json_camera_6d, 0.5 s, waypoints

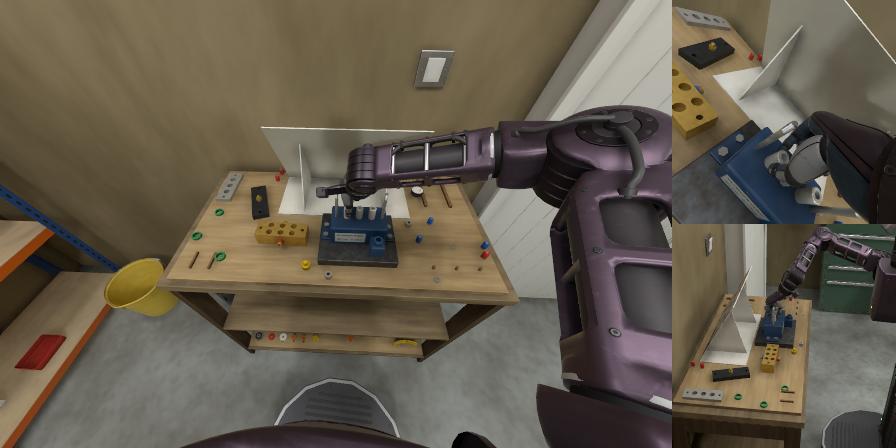R 29 -37 569, 1 69 72, -12 -72 69, 7, tips 13 25 104, 13 51 105, 5 38 54, -9 35 48, -18 35 43. Base. Head 6 49. Camera 538, 0 -66 -75
{"arm": {"position": [0.029, -0.037, 0.569], "rotation": [-0.993, 0.095, -0.075, -0.121, -0.717, 0.687], "gripper": 0.007, "thumb": [0.013, 0.025, 0.104], "index": [0.013, 0.051, 0.105], "middle": [0.005, 0.038, 0.054], "ring": [-0.009, 0.035, 0.048], "little": [-0.018, 0.035, 0.043]}, "base": [0.000, 0.000, 0.000], "head": [0.106, 0.854]}

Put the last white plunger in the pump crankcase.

{"arm": {"position": [0.029, -0.037, 0.568], "rotation": [-0.993, 0.095, -0.076, -0.121, -0.716, 0.687], "gripper": 0.015, "thumb": [0.013, 0.020, 0.105], "index": [0.013, 0.058, 0.105], "middle": [0.005, 0.038, 0.054], "ring": [-0.009, 0.035, 0.048], "little": [-0.018, 0.035, 0.043]}, "base": [0.000, 0.000, 0.000], "head": [0.106, 0.854]}
